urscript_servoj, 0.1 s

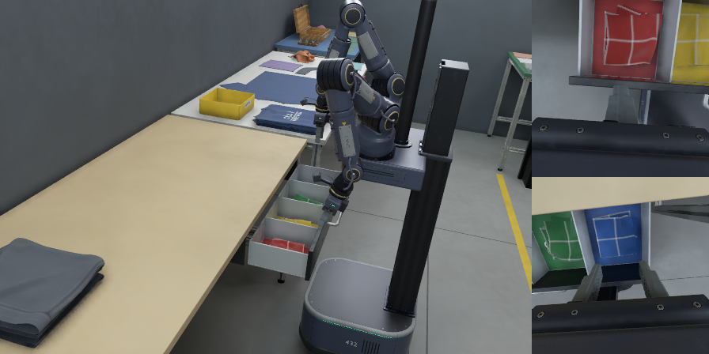R joints -43 47 -37 134 31 13 -17, 308 -142 878, 0 0 -100, 0 -100 0, 51. L joints 58 43 -27 133 -61 -36 -14, 169 425 790, 32 0 -95, 0 -100 0, 0. Torso joints 580. Base. Camera -33 1925 1633, 24 -88 -42, -95 -30 8
servoj([-0.7440, 0.8169, -0.6443, 2.3365, 0.5461, 0.2234, -0.2934]) # right
rq_move(137) # right
servoj([1.0037, 0.7418, -0.4777, 2.3268, -1.0662, -0.6235, -0.2529]) # left
rq_move(255) # left
set_torso([0.580])
set_base([0.000, 0.000, 0.0000])

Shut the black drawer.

servoj([-0.7879, 0.7894, -0.6973, 2.3374, 0.5235, 0.2689, -0.2802]) # right
servoj([1.0900, 0.8256, -0.4853, 2.2872, -1.0928, -0.7091, -0.2980]) # left
set_base([0.000, 0.000, 0.0003])
